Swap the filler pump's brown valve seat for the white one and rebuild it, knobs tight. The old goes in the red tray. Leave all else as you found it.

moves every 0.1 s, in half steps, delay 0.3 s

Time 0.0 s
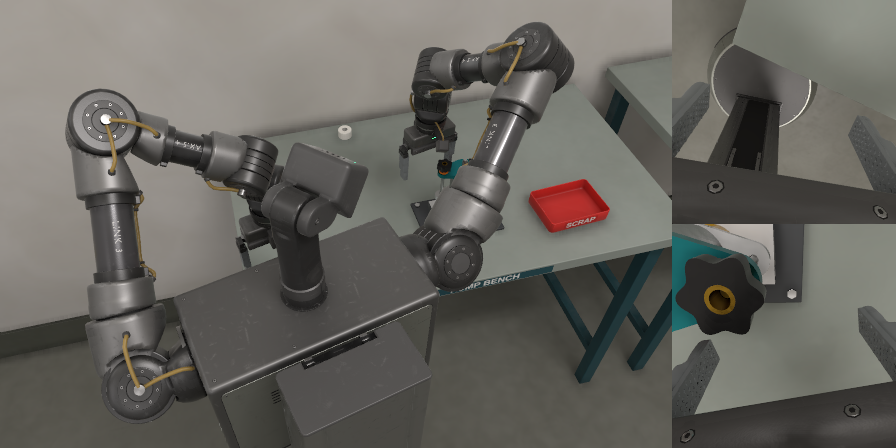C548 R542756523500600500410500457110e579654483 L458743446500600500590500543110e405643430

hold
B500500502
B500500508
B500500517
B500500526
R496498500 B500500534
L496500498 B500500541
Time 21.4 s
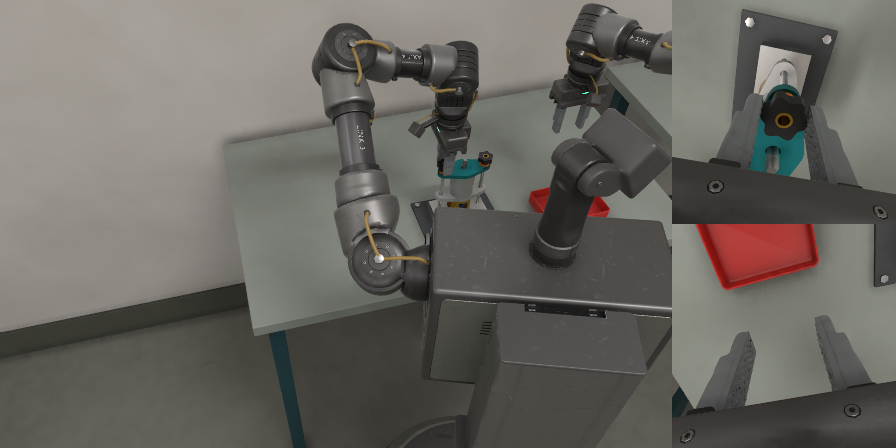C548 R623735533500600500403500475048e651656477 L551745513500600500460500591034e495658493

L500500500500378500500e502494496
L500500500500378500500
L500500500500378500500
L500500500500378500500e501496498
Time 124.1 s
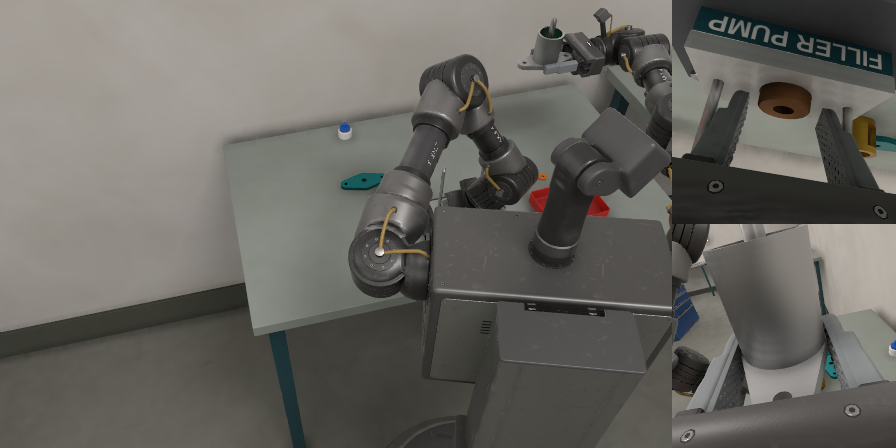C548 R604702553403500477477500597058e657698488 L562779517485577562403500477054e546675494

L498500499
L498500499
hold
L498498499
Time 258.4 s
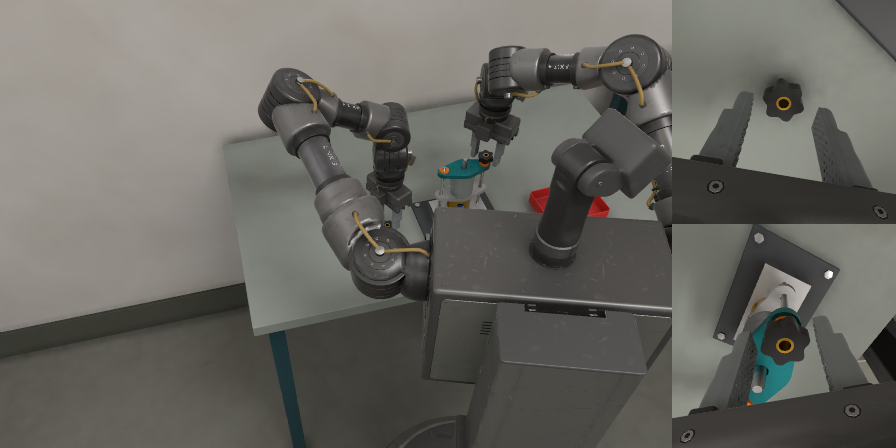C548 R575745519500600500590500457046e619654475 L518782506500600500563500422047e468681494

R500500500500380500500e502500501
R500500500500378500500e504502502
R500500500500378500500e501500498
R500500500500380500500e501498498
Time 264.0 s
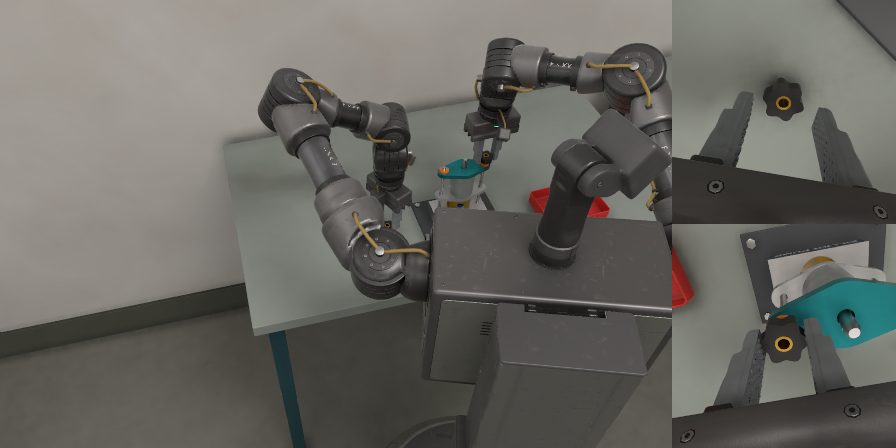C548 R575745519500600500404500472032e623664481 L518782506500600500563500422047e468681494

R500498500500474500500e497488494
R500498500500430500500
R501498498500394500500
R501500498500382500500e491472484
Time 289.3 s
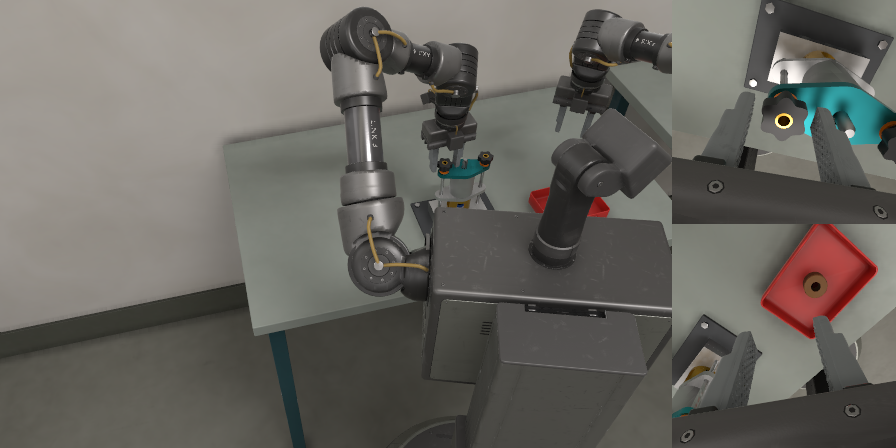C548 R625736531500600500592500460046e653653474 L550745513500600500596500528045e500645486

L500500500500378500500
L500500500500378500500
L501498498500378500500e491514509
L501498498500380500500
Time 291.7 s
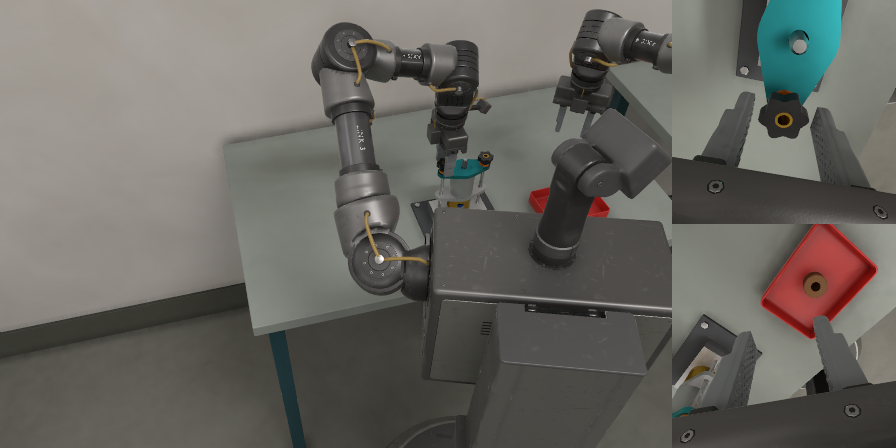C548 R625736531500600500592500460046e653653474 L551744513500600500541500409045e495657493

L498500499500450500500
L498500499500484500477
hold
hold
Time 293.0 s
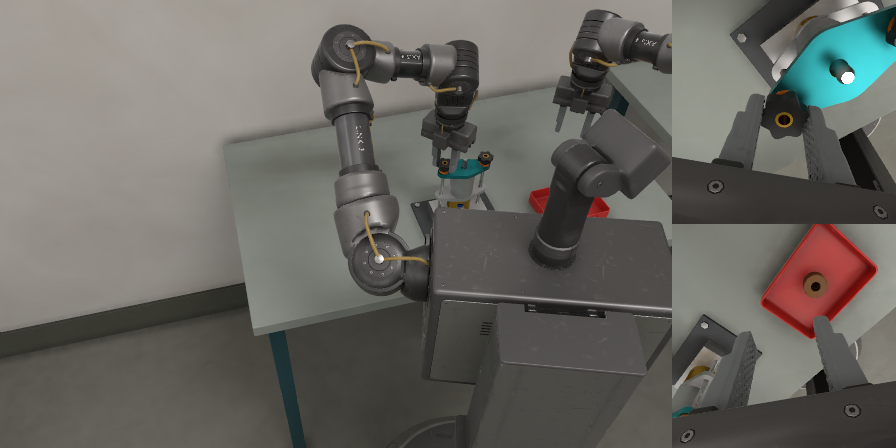C548 R625736531500600500592500460046e653653474 L550744513500600500569500428031e494657493

L500500500500624500500
L501500498500624500500
L501500498500622500500e507484490
L501500498500622500500
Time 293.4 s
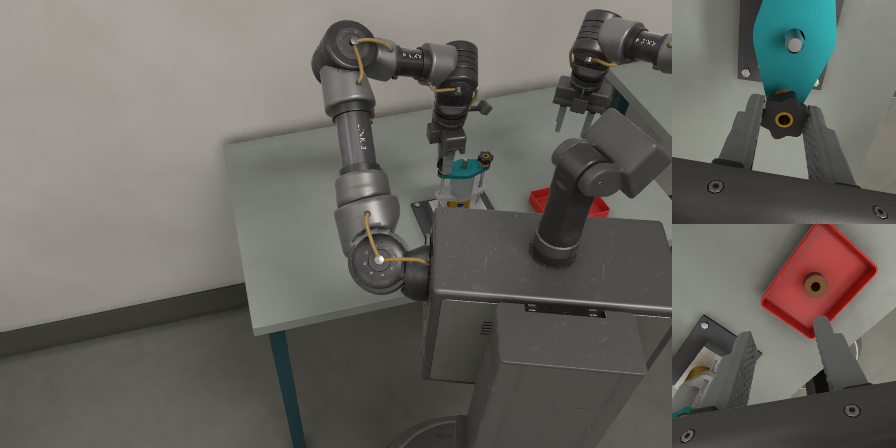C548 R625736531500600500592500460046e653653474 L550745513500600500493500400031e496654491

L501500498500620500500
L501500498500622500500e510482490
L501500498500624500500
L499500497500622500500
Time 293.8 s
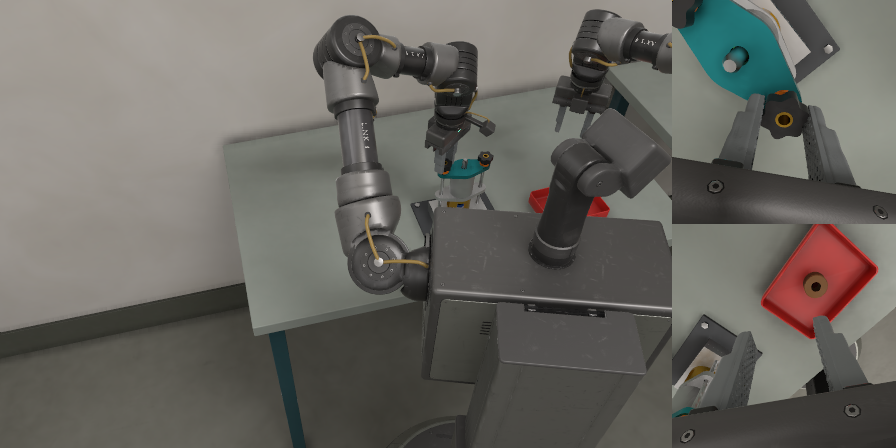C548 R625736531500600500592500460046e653653474 L550745513500600500421500439031e497651489

L499500497500622500500e511482488
L499500497500620500500
L499500497500622500500e500500500
L499500497500622500500
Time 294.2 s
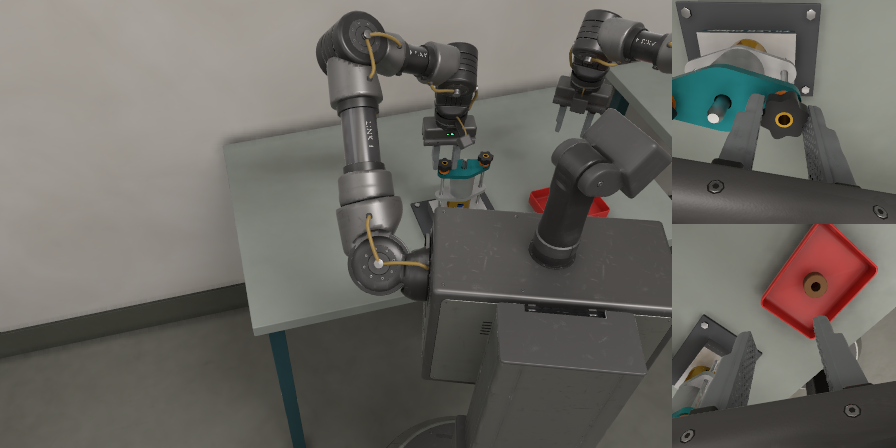C548 R625736531500600500591500460046e653653474 L551745513500600500402500519031e499647487

L499500497500622500500e497502501
L498500499500622500500e497502501
L498500499500624500500
L498500499500622500500e497502501
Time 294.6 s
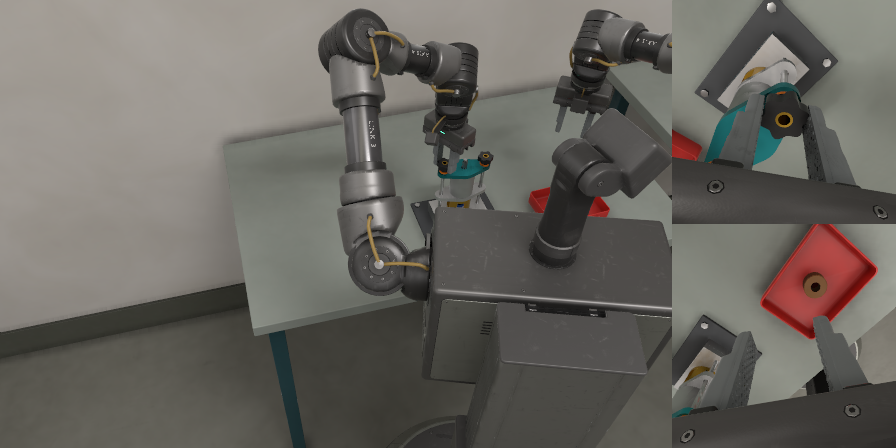C548 R625736531500600500591500460046e653653474 L551745513500600500441500581031e500647487

L498500499500622500500
L498500499500622500500
L498500499500622500500
L498500499500620500500
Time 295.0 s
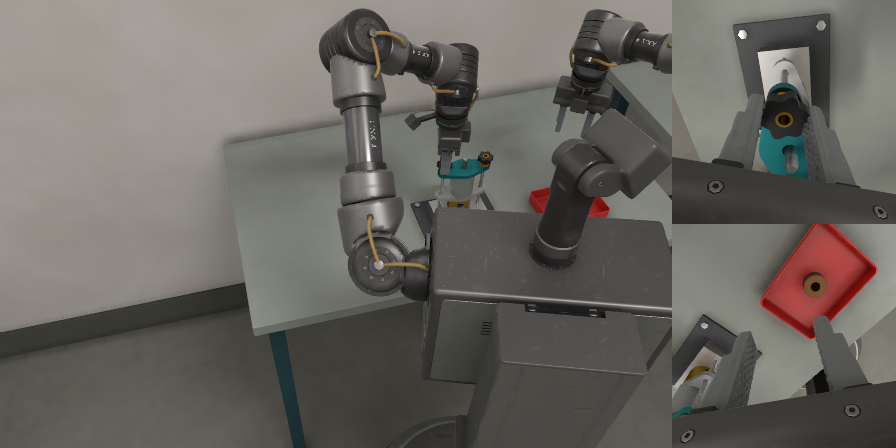C548 R625736531500600500591500460046e653653474 L551745513500600500531500595031e500647487

L498500499500596500500
L500500500500552500500
L500500500500516500500
hold
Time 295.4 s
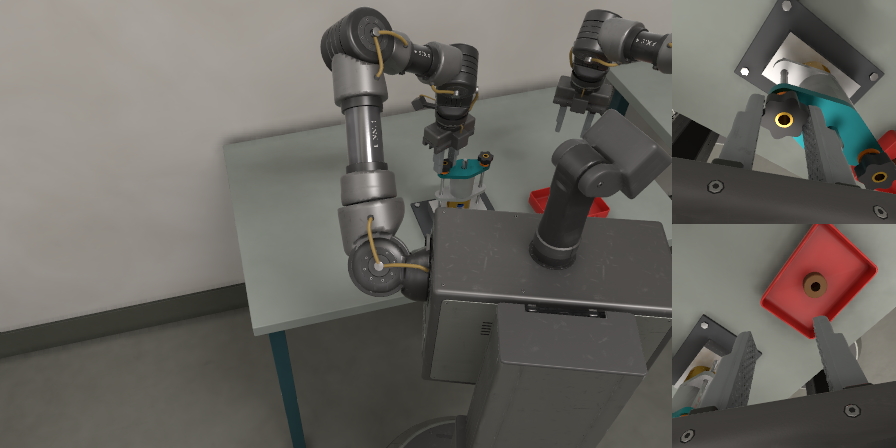C548 R625736531500600500592500460046e653653474 L551745513500600500591500541031e501644485

hold
L500500500500500500514
hold
hold
hold
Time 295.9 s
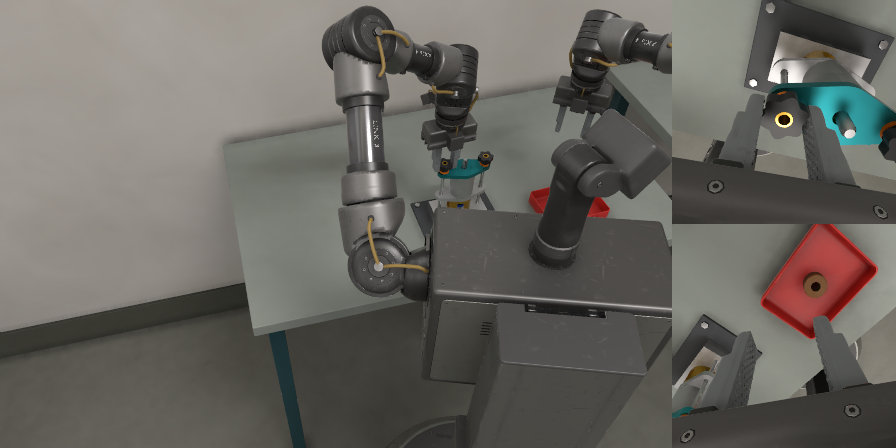C548 R625736531500600500592500460046e653653474 L551745513500600500596500528031e502644485

L500500500500492500500
L500500500500452500500
L500500500500410500500
L500500500500384500500
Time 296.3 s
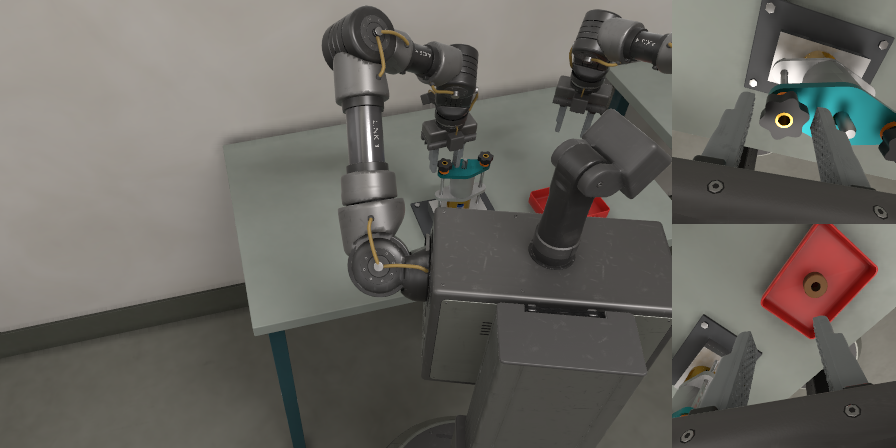C548 R625736531500600500592500460046e653653474 L551745513500600500595500530045e501644485

L500500500501378498500e487514511
L500500500501378498500
L498500499500378500500
L500500500500378500500
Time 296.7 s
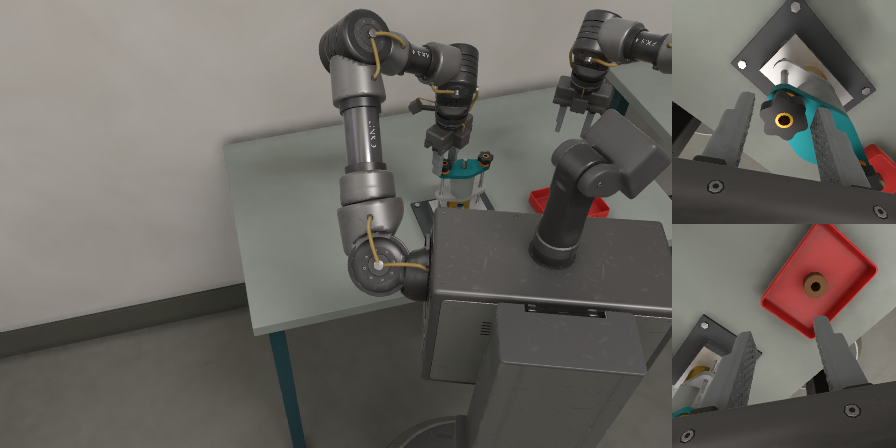C548 R625736531500600500591500460046e653653474 L551745513500600500553500585045e499647487

L500500500500378500500e493514508
L500500500500380500500
L501500498500376500500
L501500498500378500500
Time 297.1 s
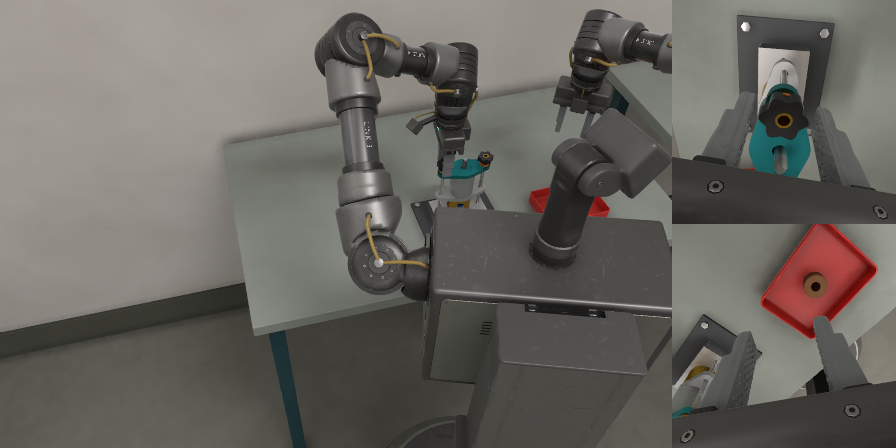C548 R625736531500600500591500460046e653653474 L550745513500600500482500598045e497650489

L498500499500376500500e493514508
L499500502500378500500
L500500500500378500500
L501500498500378500500
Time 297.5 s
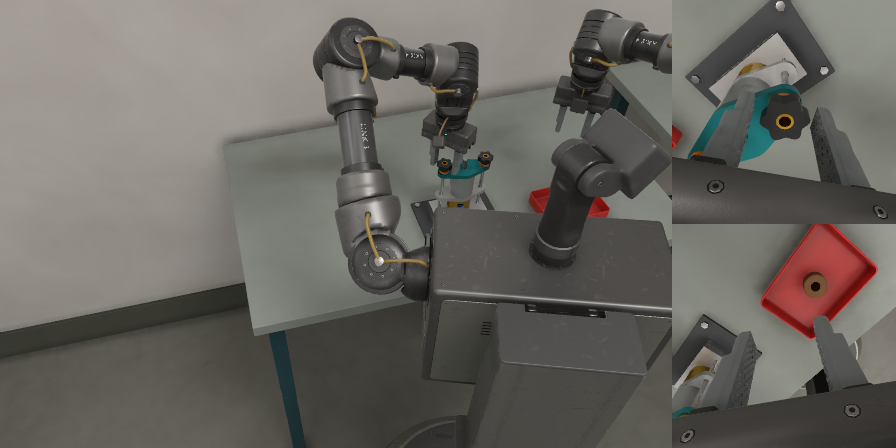C548 R625736531500600500591500460046e653653474 L550745513500600500409500542045e496654491

L500498500500378500500e494512506
L500500500500380500500
L500500500500380500500e502494496
L501500498500378500500
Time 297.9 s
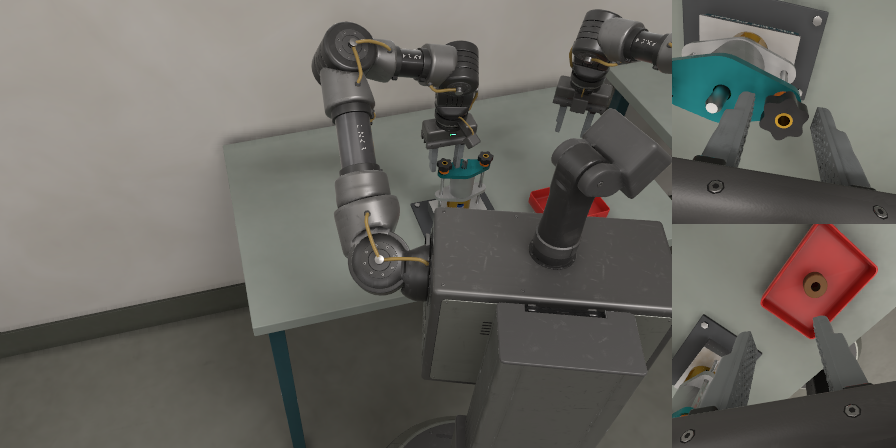C548 R625736531500600500591500460046e653653474 L550745513500600500408500460045e494657493

L501498498500380500500e497500501
L500500500500378500500e498498499
L499500502500376500500e500492496
L500500500500378500500
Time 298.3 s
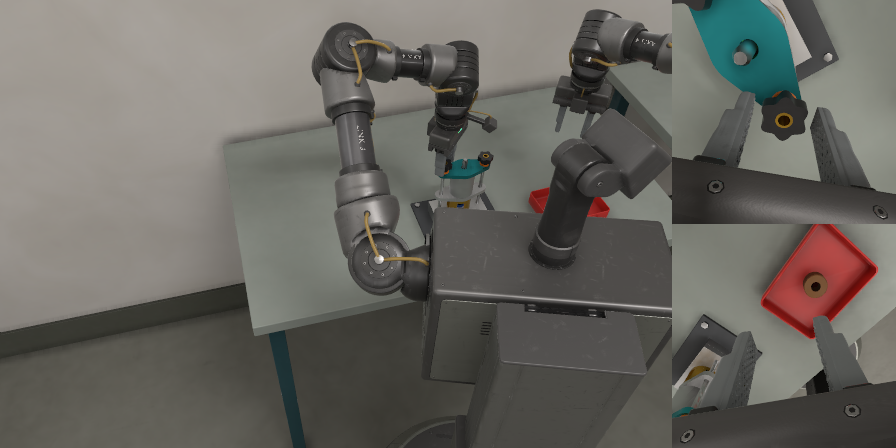C548 R625736531500600500592500460046e653653474 L551745513500600500458500409045e495657493

L501500498500378500500e495508504
L501500498500376500500e498496499
L498500499500386500500e500492496
L500500500500424500500
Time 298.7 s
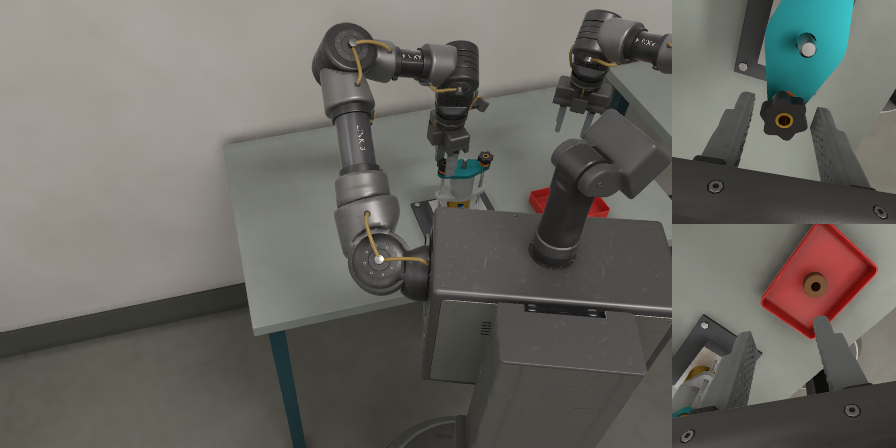C548 R625736531500600500592500460046e653653474 L551745513500600500541500409045e495657493

L500500500500470500477
hold
hold
hold
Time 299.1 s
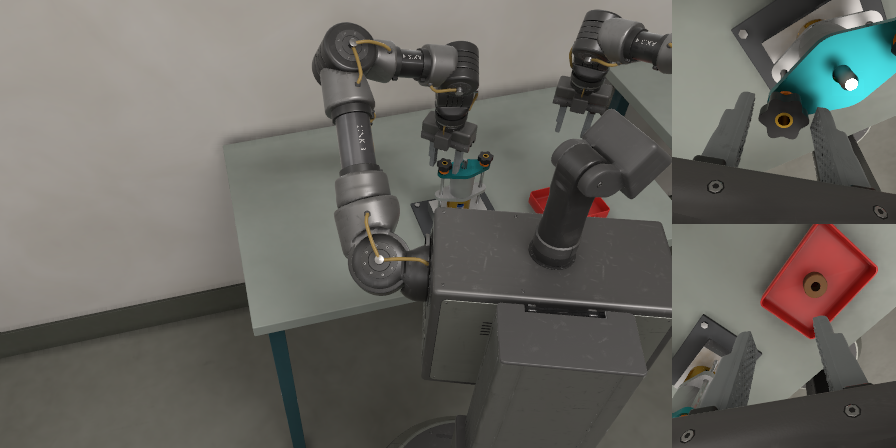C548 R625736531500600500591500460046e653653474 L551745513500600500588500452045e495657493

L498500499500508500500
L498500499500546500500
L498500499500590500500e501486494
L500500500500616500500
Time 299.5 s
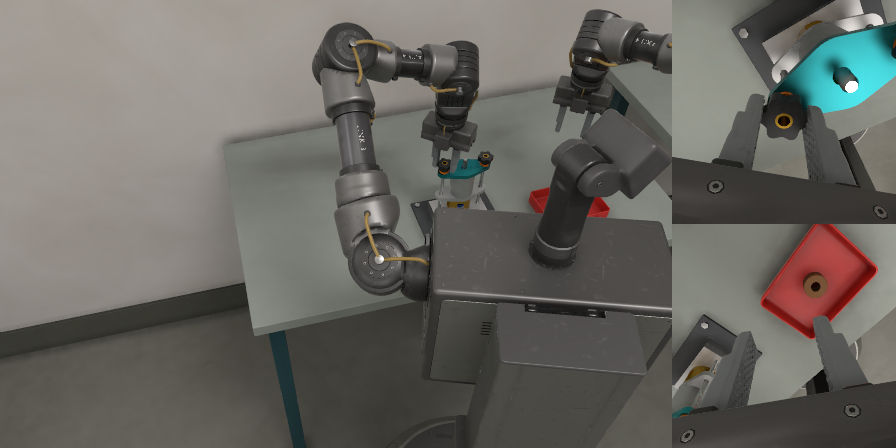C548 R625736531500600500591500460046e653653474 L551745513500600500588500452031e495657493

L500500500500624500500
L500500500500624500500e506484489
L498500499500622500500
L498500499500622500500
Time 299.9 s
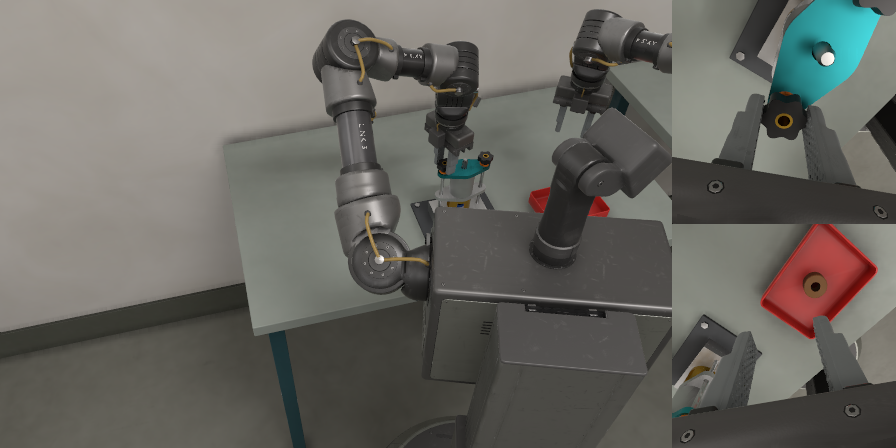C548 R625736531500600500591500460046e653653474 L551745513500600500534500406031e495655492

L498500499500622500500e508482489
L498500499500624500500
L500500500500624500500
L500500500500622500500e510482490
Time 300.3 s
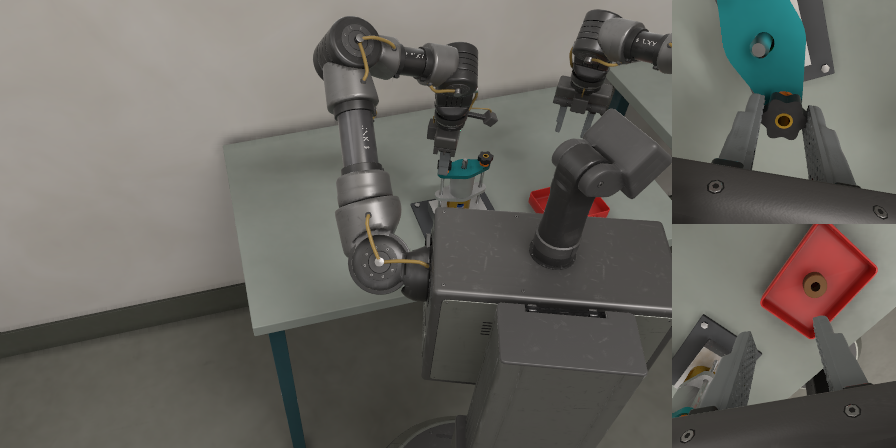C548 R625736531500600500591500460046e653653474 L551745513500600500453500412031e497652490

L500500500500620500500
L500500500500620500500
L500500500502622501500e504496497
L500500500502622501500
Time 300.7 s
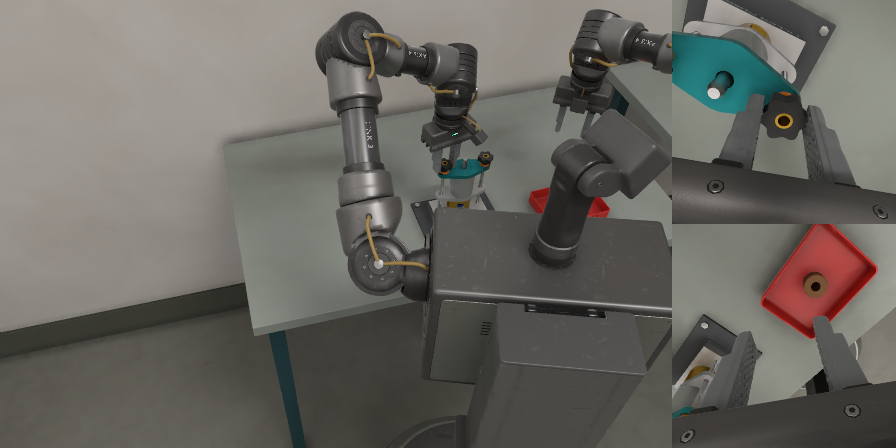C548 R625736531500600500592500460046e653653474 L551745513500600500403500477031e499648488

L500500500502622501500
L500500500502622501500e499504502
L500500500502622501500
L500500500500622500500
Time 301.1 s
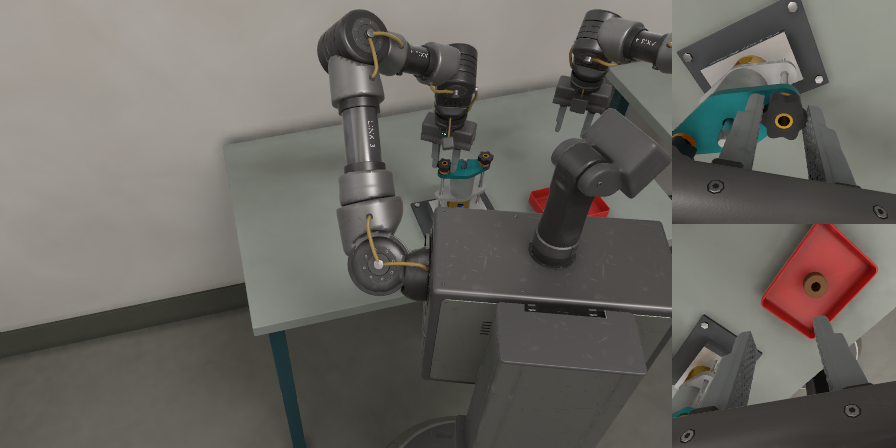C548 R625736531500600500592500460046e653653474 L550745513500600500418500558031e500647487

L500500500502622501500e500498500
L500500500502622501500
L500500500500624500500
L500500500500624500500e497502501
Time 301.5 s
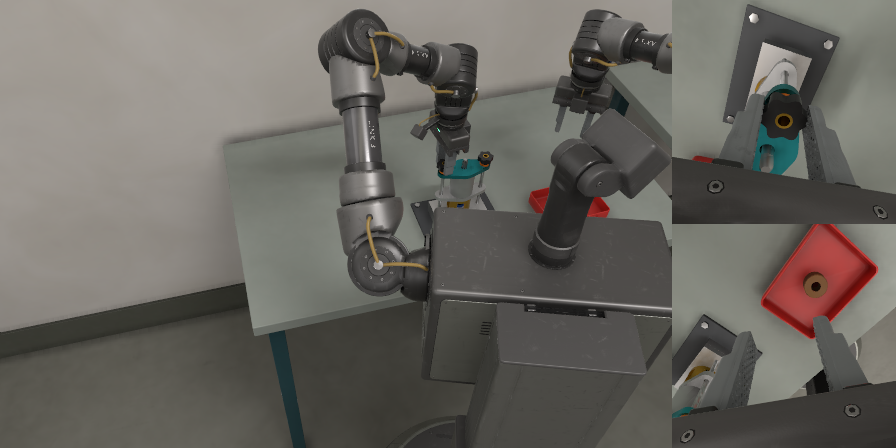C548 R625736531500600500592500460046e653653474 L550745513500600500478500598031e500647487

L500500500500624500500
L500500500500622500500
L500500500501614498500
L500500500501574498500
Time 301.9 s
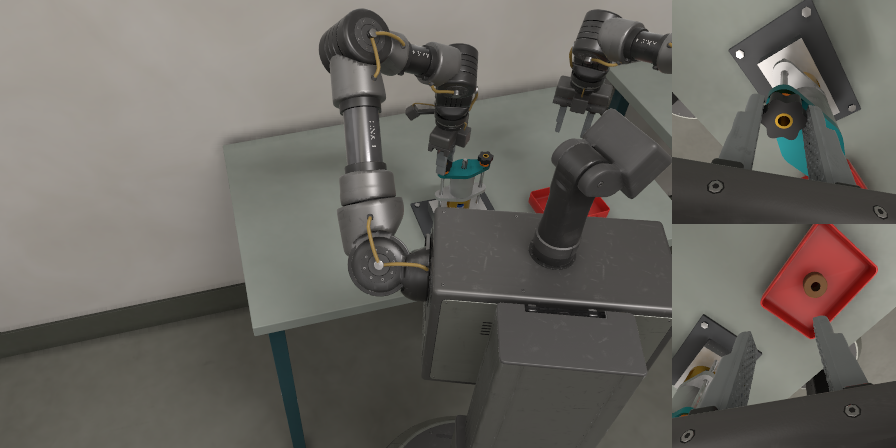C548 R625736531500600500592500460046e653653474 L550745513500600500568500574031e500647487

hold
hold
hold
L500500500500502500514
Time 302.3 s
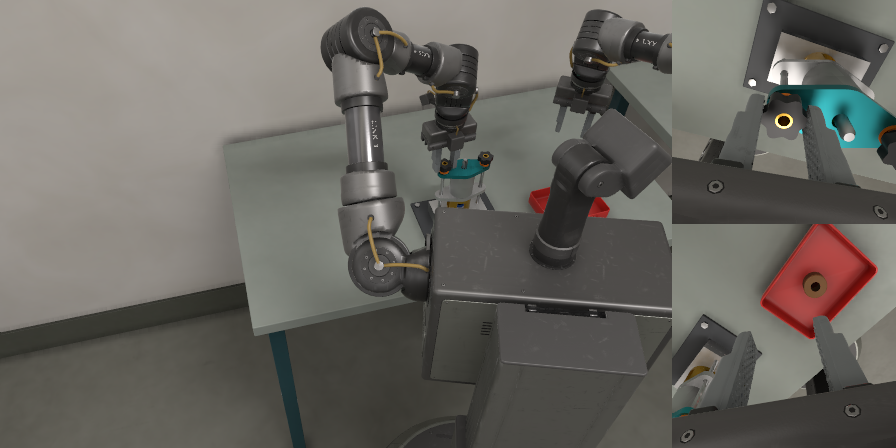C548 R625736531500600500591500460046e653653474 L550745513500600500596500529031e501645486

hold
hold
hold
L499500497501474498500
L499500497501430498500
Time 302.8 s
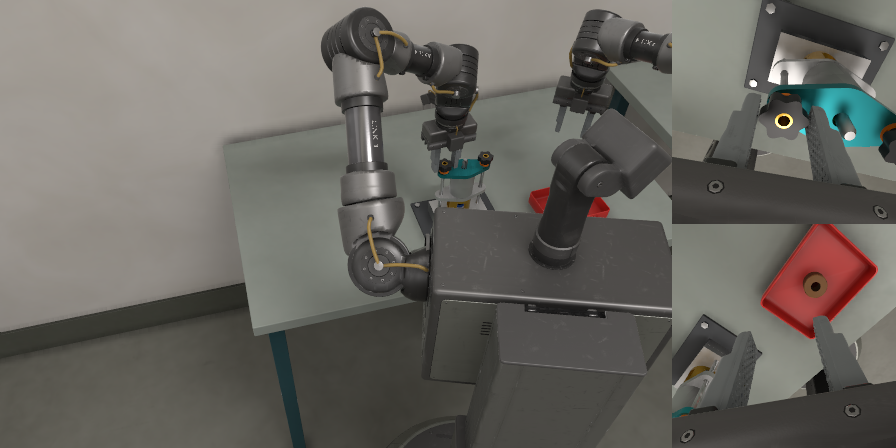C548 R625736531500600500592500460046e653653474 L550745513500600500596500528045e501645486

L500500500500394500500
L500500500500382500500
L502500501500380500500e493512510
L500500500500378500500
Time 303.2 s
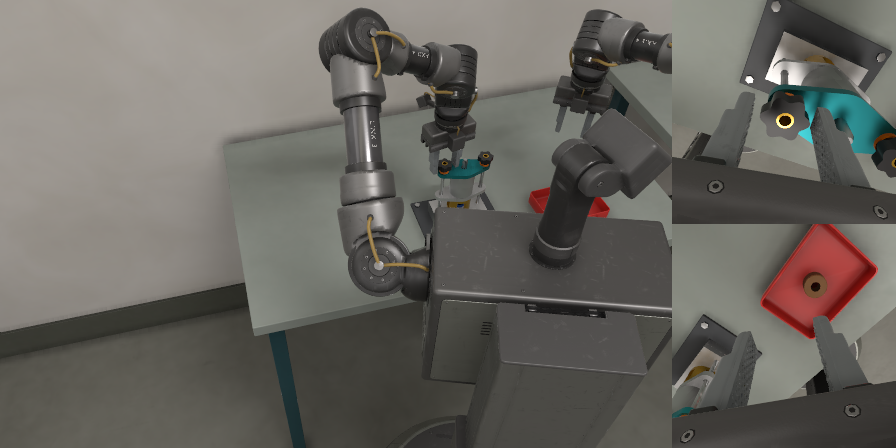C548 R625736531500600500592500460046e653653474 L550745513500600500588499548045e499646487

L500498500500378500500
L501500498500378500500
L500500500500378500500e493514508
L500500500500378500500
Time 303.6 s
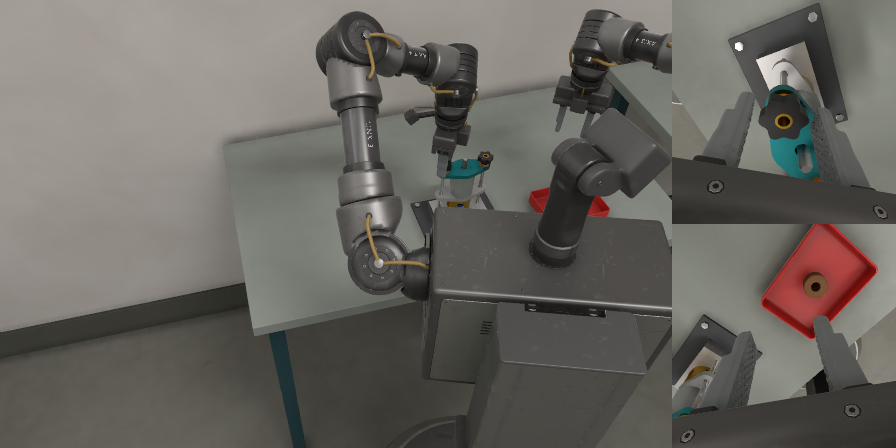C548 R625736531500600500591500460046e653653474 L550745513500600500514500599045e497650489

L500500500500378500500
L501500498500378500500
L500500500500380500500e493514508
L500500500500378500500
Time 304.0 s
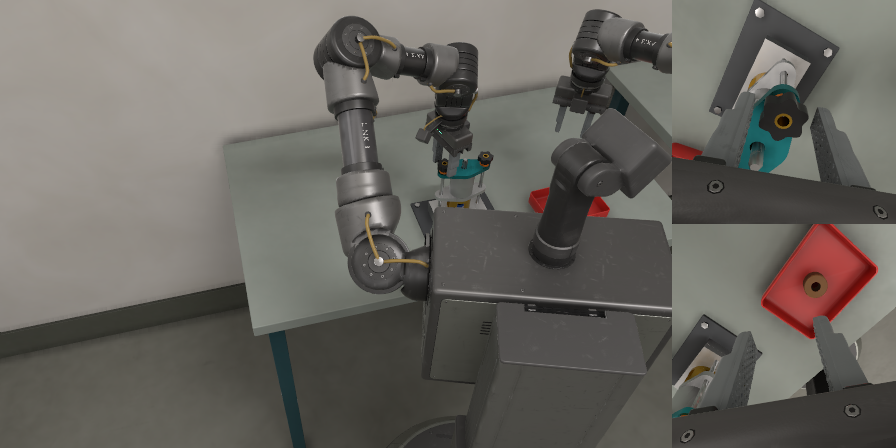C548 R625736531500600500592500460046e653653474 L550745513500600500443500582045e496653491

L500500500500378500500
L501500498500376500500e494514506
L498500499500378500500e498500499
L500500500500378500500e502492496
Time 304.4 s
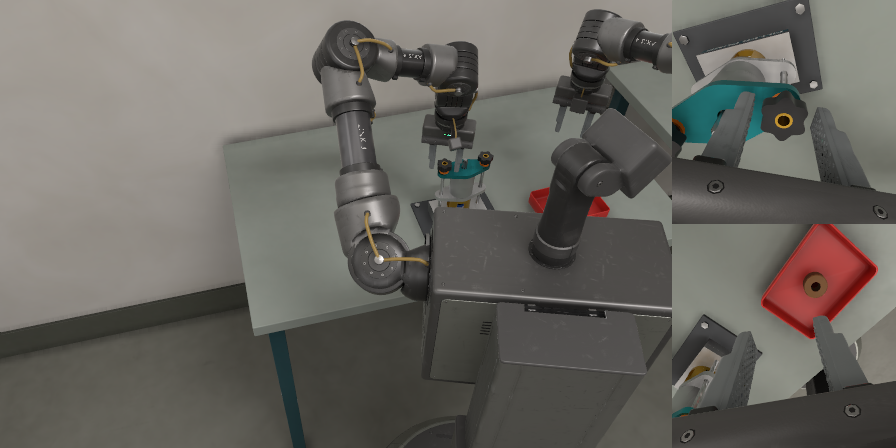C548 R625736531500600500591500460046e653653474 L550745513500600500401500513045e495656493

L500498500500378500500
L500498500500378500500e498506504
L500500500500378500500e501496498
L500500500500378500500e502494496
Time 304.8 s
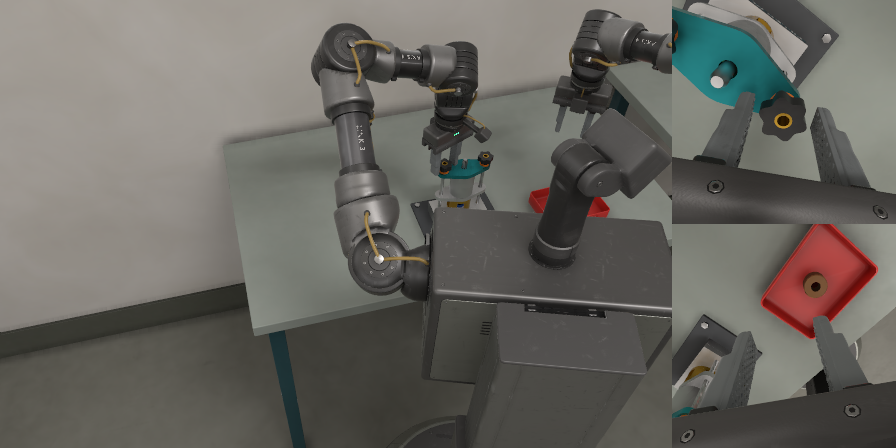C548 R625736531500600500592500460046e653653474 L551745513500600500432500426045e494657493

L501500498500378500500
L499500497500378500500e498500499
L500500500500380500500e499494497
L500500500500378500500
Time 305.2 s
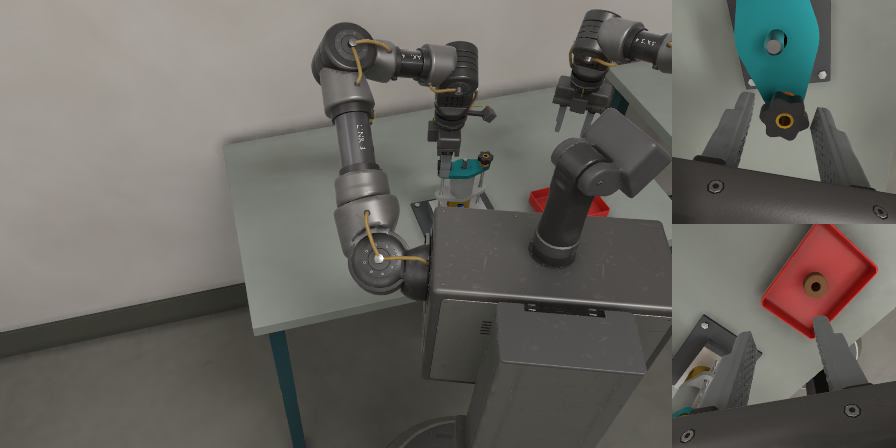C548 R625736531500600500592500460046e653653474 L550745513500600500511500401045e494658493

L500500500500404500500e495508504
L500500500500448500500
L500500500500484500477
L500500500
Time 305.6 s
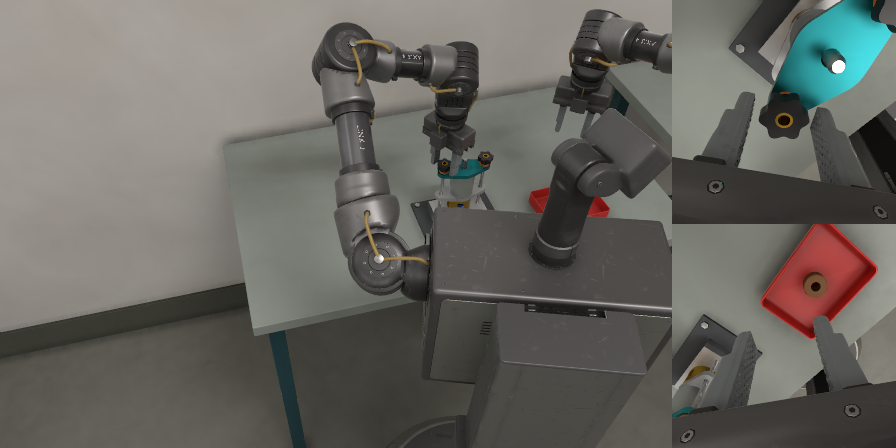C548 R625736531500600500591500460046e653653474 L550745513500600500575500434045e495658493

hold
hold
hold
hold
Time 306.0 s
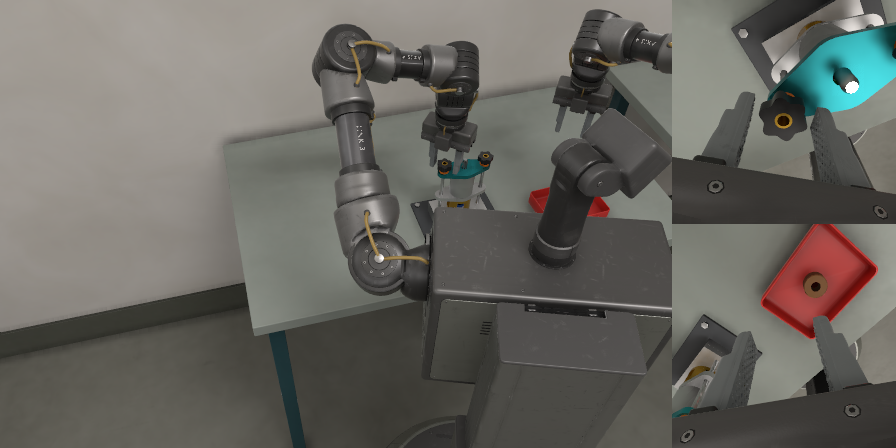C548 R625736531500600500592500460046e653653474 L551745513500600500588500453034e494658494

L500500500500526500500
L500500500500570500500
L500500500500606500500e503484490
L498500499500618500500
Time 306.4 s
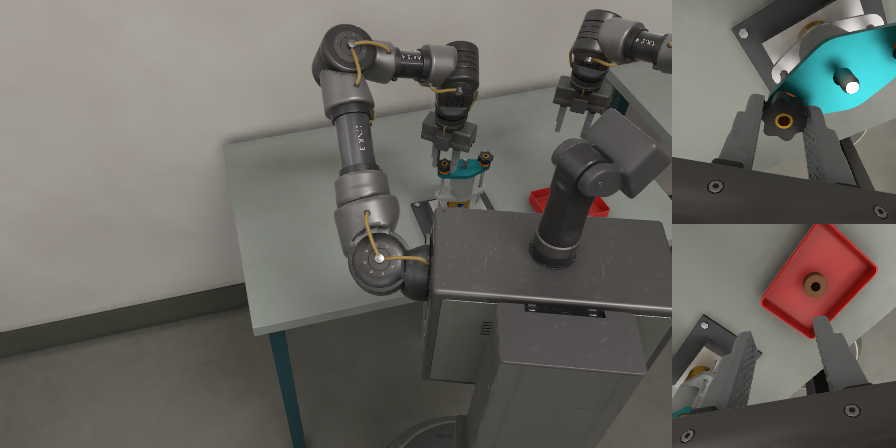C548 R625736531500600500591500460046e653653474 L551745513500600500586500448031e494658494

L498500499500620500500
L498500499500624500500e507482490
L500500500500624500500
L501500498500624500500
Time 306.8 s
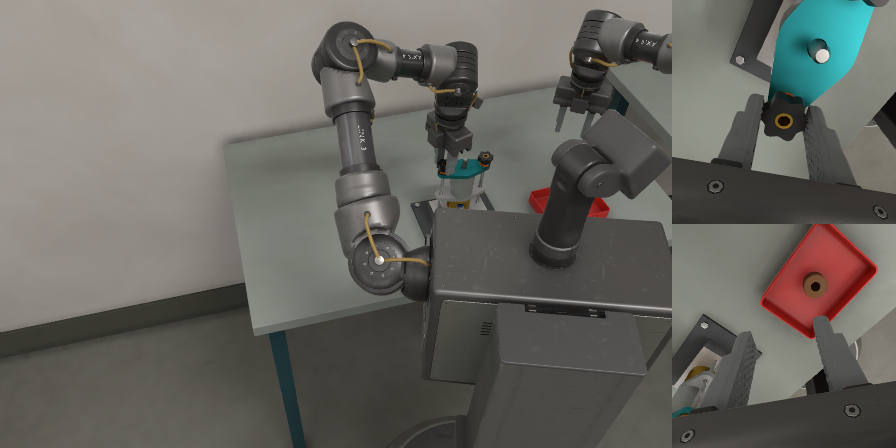C548 R625736531500600500592500460046e653653474 L550745513500600500528500404034e495656492

L501500498500624500500e509482491
L501500498502622501500
L501500498502622501500
L501500498500624500500e508484489
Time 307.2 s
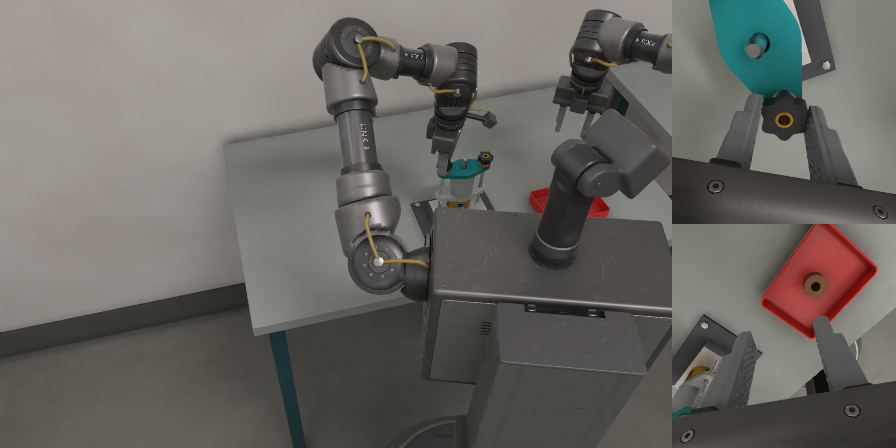C548 R625736531500600500592500460046e653653474 L550745513500600500447500415035e496652490

L500500500500622500500
L500500500500622500500
L500498500500624500500e508482489
L500498500501622498500e500492496
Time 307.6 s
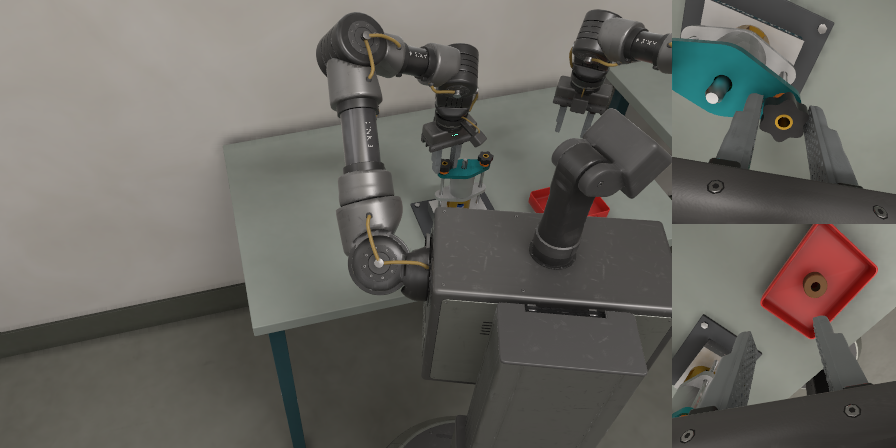C548 R625736531500600500592500460046e653653474 L551745513500600500402500481035e499649488

L500500500501622498500
L498500499500622500500
L500500500500622500500e498506504
L500500500500622500500
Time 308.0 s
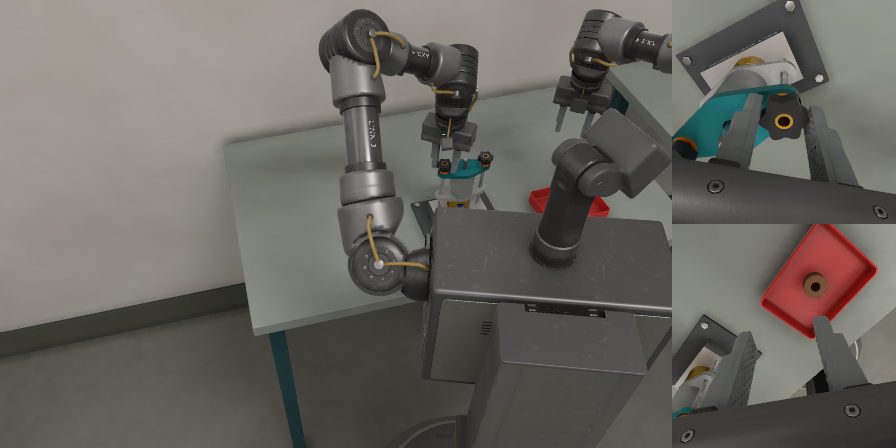C548 R625736531500600500591500460046e653653474 L551745513500600500420500560035e499647487

L500500500500622500500
L498500499500624500500e500502500
L501500498500624500500
L501500498500622500500
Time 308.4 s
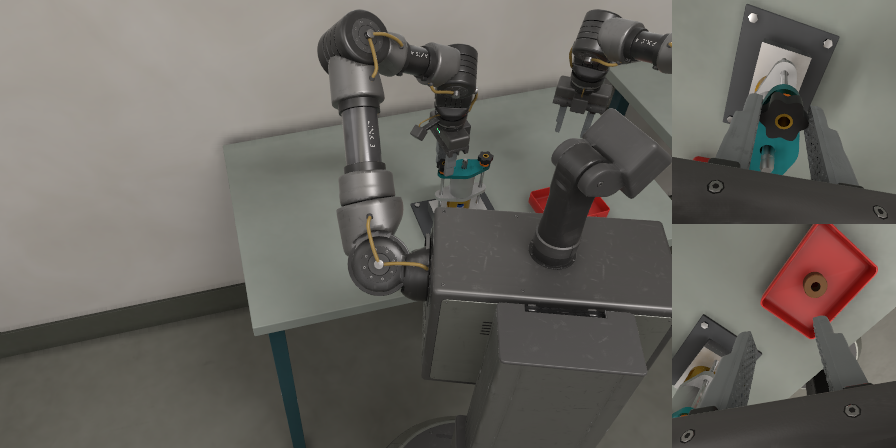C548 R625736531500600500592500460046e653653474 L550745513500600500490500599035e500647487

L500500500502596501500e503498499
L501500498500554500500
hold
hold
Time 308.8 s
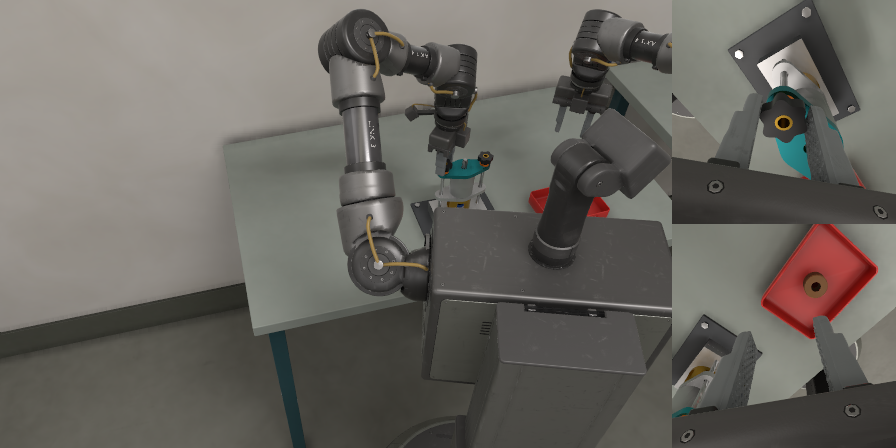C548 R625736531500600500592500460046e653653474 L550745513500600500563500578035e500647487

hold
L498500499500502500512
hold
hold
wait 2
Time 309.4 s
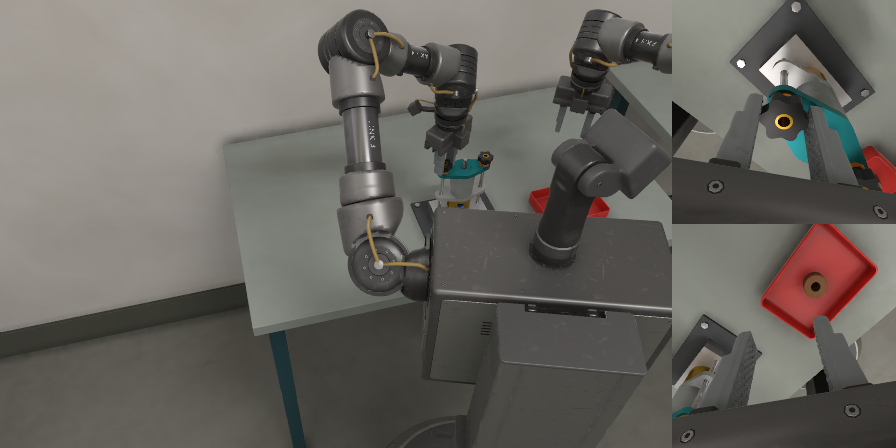C548 R625736531500600500591500460046e653653474 L551745513500600500568500573034e499647487

hold
hold
hold
R488498498500500500503 L500486500
R470498493 L500470500
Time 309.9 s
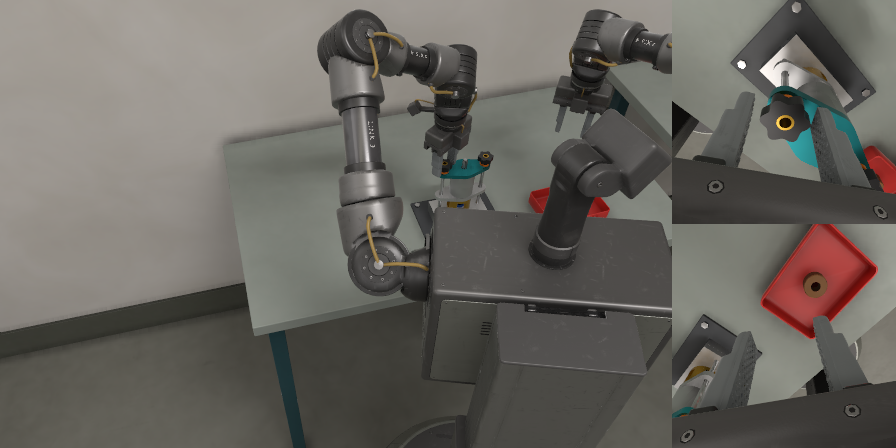C548 R625736531500600500591500460046e653653474 L550745513500600500569500573046e499647487

R441500486 L496452498
R417502480 L484446496502500501534
R395504475 L454456489
R383506473 L421472482500500500500
R374506473 L393490476e393506476
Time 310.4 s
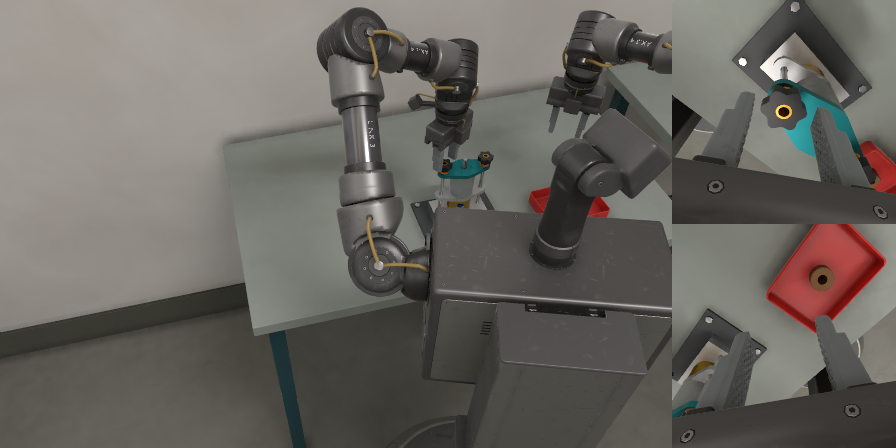C548 R619736530500600500591500460049e650653475 L550740513500600500569500573046e499645485

R376506474 L377502475e378522477
R388506476 L372508472e372538476
R405506478 L375506471
R432502483 L385506472
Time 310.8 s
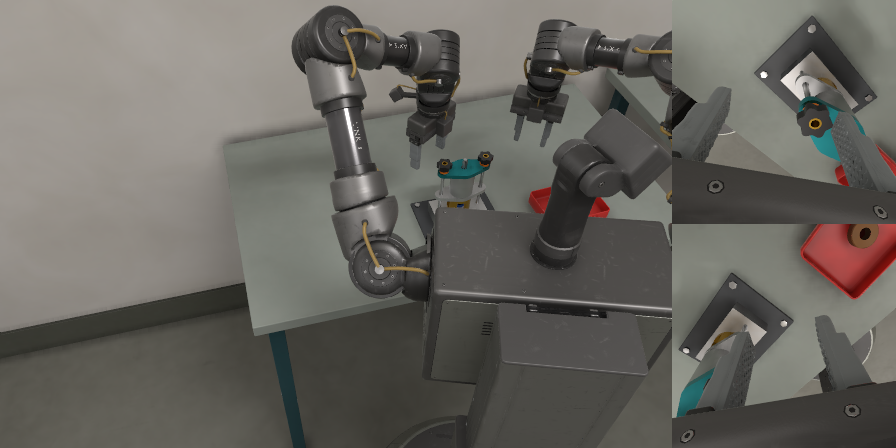C548 R594737524500600500591500460049e633654477 L534734509500600501569499573080e478643478

R456500490 L398506474
R481500494 L425504482
L453502490
L480502496
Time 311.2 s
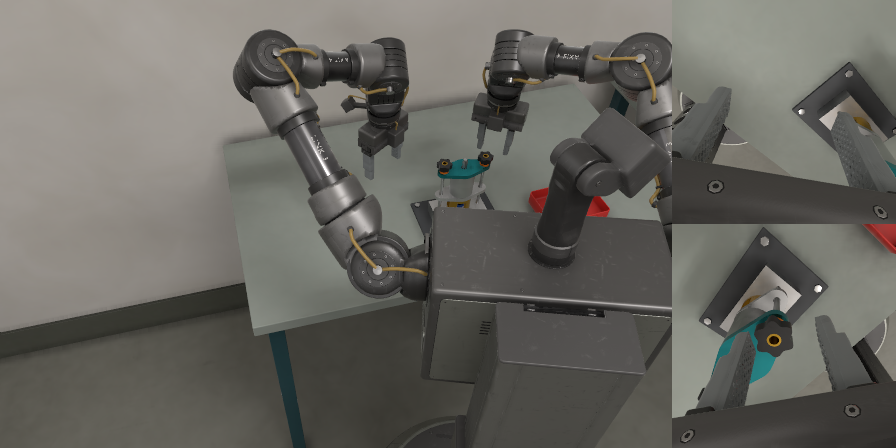C548 R576738520500600500591500460049e621656476 L509735503501600501569499573080e456650469

R504500502
hold
L500498500
hold
